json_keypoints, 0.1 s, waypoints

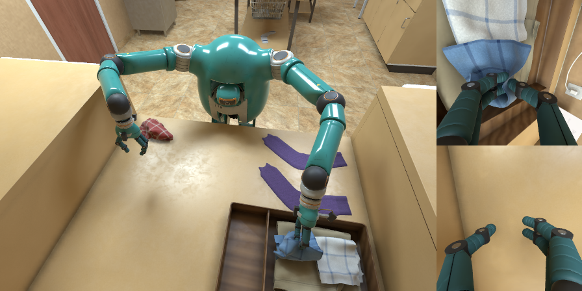R 524 -316 167, 5 -9 -99, -18 98 -9, 45, tips 0 -32 146, 12 30 147, -12 30 147. L 747 358 96, 57 1 -82, 82 -1 57, 0, tips 0 6 142, 12 -8 145, -12 -9 145. Base. Camera 1015 179 878, -62 -17 -77, -21 98 -5
{"right": {"points": [518.0, -305.7, 285.9, 530.1, -347.7, 169.6, 518.7, -284.3, 163.5], "thumb": [0.0, -31.6, 145.7], "index": [11.5, 30.0, 146.6], "middle": [-11.5, 30.4, 146.9]}, "left": {"points": [678.0, 356.8, 194.1, 755.1, 358.0, 101.7, 738.7, 358.1, 90.2], "thumb": [0.0, 5.7, 142.5], "index": [11.5, -8.4, 145.2], "middle": [-11.5, -8.7, 144.9]}, "base": [0.0, 0.0, 0.000]}

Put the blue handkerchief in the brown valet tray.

{"right": {"points": [518.1, -305.7, 285.9, 530.1, -347.8, 169.5, 518.7, -284.2, 163.4], "thumb": [0.0, -31.5, 145.7], "middle": [-11.5, 29.8, 146.8]}, "left": {"points": [696.0, 355.8, 174.6, 775.6, 356.6, 84.2, 758.8, 356.7, 71.8], "thumb": [0.0, -9.7, 134.1], "index": [11.5, 6.4, 138.2], "middle": [-11.5, 5.0, 138.8]}, "base": [0.2, -0.2, 0.000]}
